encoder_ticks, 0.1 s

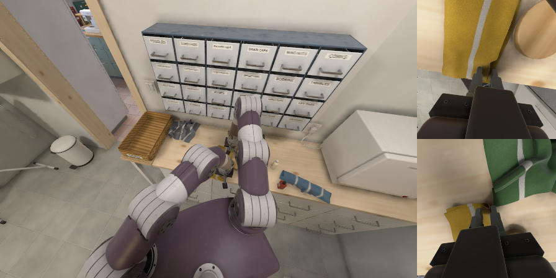R joints 22 66 -8 106 -27 5 40, 470 -362 25, 15 -10 -98, -56 -83 0, 20. L joints -61 60 15 76 -13 20 39, 315 -236 24, 14 -9 -99, -55 -83 0, 20. Torso joints 808. Base. Head -20 52. Camera 14 -29 828, 58 -21 -78, -34 -94 0
2293,2801,1961,3260,1736,2105,2500,20,1353,2735,2215,2918,1903,2278,2495,20,808,0,0,2048,1819,2634

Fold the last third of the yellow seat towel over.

2296,2801,1961,3260,1738,2104,2494,20,1351,2737,2214,2915,1904,2280,2497,20,808,0,0,2048,1819,2634
